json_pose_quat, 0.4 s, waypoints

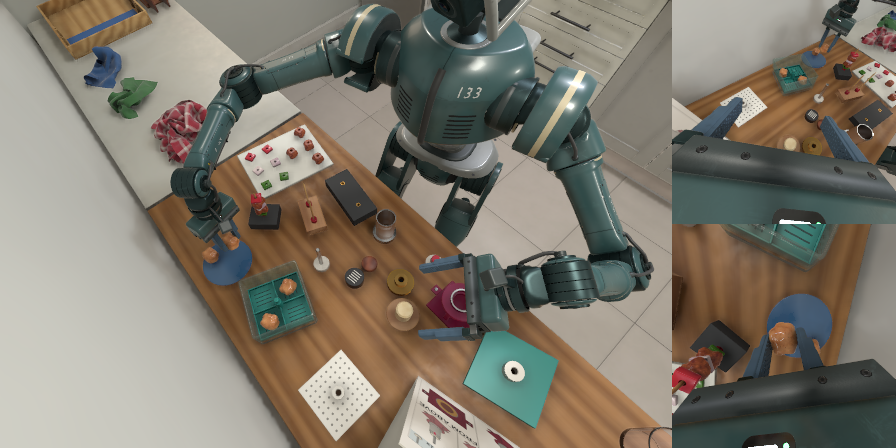R 564 -293 98, 8 14 -99, 100 3 9, 34. L 479 188 268, 43 -71 -56, -88 -46 -10, 110. Base. Camera 688 193 866, -35 -33 -88, -58 81 -7
{"right": {"position": [0.564, -0.293, 0.098], "rotation": [0.021, -0.693, -0.716, -0.080], "gripper": 0.034}, "left": {"position": [0.479, 0.188, 0.268], "rotation": [0.206, 0.743, -0.477, 0.422], "gripper": 0.110}, "base": [0.000, 0.000, 0.000]}

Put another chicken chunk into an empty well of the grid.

{"right": {"position": [0.579, -0.213, 0.146], "rotation": [0.023, -0.670, -0.738, -0.079], "gripper": 0.031}}
